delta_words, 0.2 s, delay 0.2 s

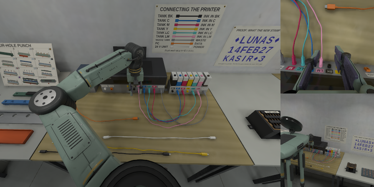R -27 474 493, 0 100 1, -100 0 -8, 42. Base. Head 0 45. Camera 570, 0 71 71, 100 0 0

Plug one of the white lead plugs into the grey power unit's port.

R left 55 down 3 near 97 ccw 33 open 9 B500500500
